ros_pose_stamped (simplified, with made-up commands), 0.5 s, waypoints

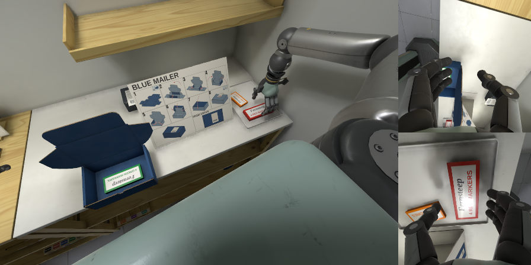R 437 -572 67, -3 0 -100, -100 9 3, 90, tips 0 -57 145, 23 50 146, 0 51 146, -23 51 147. L 518 363 274, 5 -4 -100, 100 3 5, 49, tips 0 34 145, 23 -33 146, 0 -33 146, -23 -33 146. Base. Head -29 58. Camera 115 -35 668, 46 -26 -85, -49 -87 0
right_pose: {position: {x: 0.4367, y: -0.5722, z: 0.0666}, orientation: {x: 0.675, y: -0.738, z: -0.008, w: 0.010}}
right_gripper: {position: 0.0901}
right_thumb: {thumb_x: 0.0000, thumb_y: -0.0570, thumb_z: 0.1453}
right_index: {index_x: 0.0230, index_y: 0.0502, index_z: 0.1464}
right_middle: {middle_x: 0.0000, middle_y: 0.0507, middle_z: 0.1463}
right_ring: {ring_x: -0.0230, ring_y: 0.0509, ring_z: 0.1466}
left_pose: {position: {x: 0.5184, y: 0.3632, z: 0.2741}, orientation: {x: 0.698, y: 0.715, z: 0.005, w: 0.031}}
left_gripper: {position: 0.0494}
left_thumb: {thumb_x: 0.0000, thumb_y: 0.0345, thumb_z: 0.1445}
left_index: {index_x: 0.0230, index_y: -0.0326, index_z: 0.1464}
left_middle: {middle_x: 0.0000, middle_y: -0.0327, middle_z: 0.1464}
left_ring: {ring_x: -0.0230, ring_y: -0.0327, ring_z: 0.1463}
base: {forward: 0.0000, left: 0.0000, turn_left: 0.000}
head: {pan: -0.510, tilt: 1.011}

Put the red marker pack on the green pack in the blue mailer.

right_pose: {position: {x: 0.4307, y: -0.5747, z: 0.0159}, orientation: {x: 0.671, y: -0.741, z: -0.005, w: 0.009}}
right_gripper: {position: 0.0870}
right_thumb: {thumb_x: 0.0000, thumb_y: -0.0530, thumb_z: 0.1453}
right_index: {index_x: 0.0230, index_y: 0.0512, index_z: 0.1464}
right_middle: {middle_x: 0.0000, middle_y: 0.0517, middle_z: 0.1463}
right_ring: {ring_x: -0.0230, ring_y: 0.0519, ring_z: 0.1466}
left_pose: {position: {x: 0.5178, y: 0.3638, z: 0.2742}, orientation: {x: 0.698, y: 0.715, z: 0.006, w: 0.031}}
left_gripper: {position: 0.0498}
left_thumb: {thumb_x: 0.0000, thumb_y: 0.0339, thumb_z: 0.1446}
left_index: {index_x: 0.0230, index_y: -0.0331, index_z: 0.1460}
left_middle: {middle_x: 0.0000, middle_y: -0.0330, middle_z: 0.1462}
left_ring: {ring_x: -0.0230, ring_y: -0.0330, ring_z: 0.1461}
head: {pan: -0.509, tilt: 1.011}
